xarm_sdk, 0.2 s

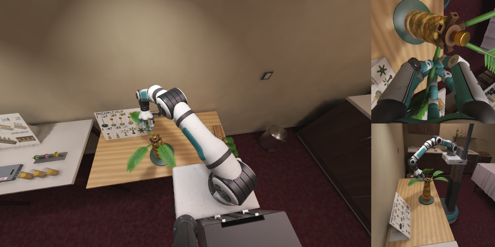R 529 386 1119, -46 7 -88, -43 85 30, 9, tips 0 -12 147, 17 -5 145, 6 9 146, -7 12 147, -12 -4 147. Base. Camera 14 180 1909, 55 -8 -83, -14 -99 0
arm.set_servo_cartesian([529.4, 386.1, 1119.0, 161.3, -21.3, -146.1])
arm.set_gripper_position(48)
arm.move_thumb(0.0, -12.5, 146.7)
arm.move_index(16.5, -5.2, 145.0)
arm.move_middle(6.5, 9.1, 146.4)
arm.move_ring(-7.3, 11.5, 147.4)
arm.move_little(-12.3, -4.1, 146.6)
base.move(0.0, 0.0, 0.0)

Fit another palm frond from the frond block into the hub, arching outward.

arm.set_servo_cartesian([528.5, 387.5, 1115.5, 161.3, -21.4, -146.1])
arm.set_gripper_position(0)
arm.move_thumb(-2.0, 0.5, 138.7)
arm.move_index(10.4, -3.2, 142.9)
arm.move_middle(-2.8, -5.0, 135.3)
arm.move_ring(-1.3, -9.7, 134.3)
arm.move_little(7.8, 4.0, 131.6)
base.move(0.0, 0.1, 0.0)
